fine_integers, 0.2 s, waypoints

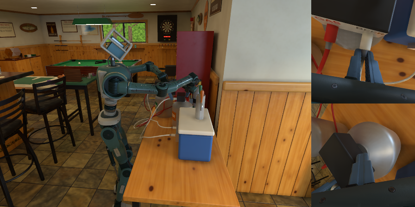R 618 -17 1094, -2 51 -86, 68 -63 -38, 0. L 494 13 1065, 40 -11 -91, -28 -96 0, 10. Base. Camera 146 -1487 1605, 13 93 -36, 99 -14 -1
61776,-1737,109408,-24460,-9657,-2328,0,49435,1289,106533,29879,-4249,6487,978,0,0,0

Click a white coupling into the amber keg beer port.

61977,-1718,109233,-24567,-9585,-2249,0,49147,1256,106437,29823,-4315,6548,0,3,5,0
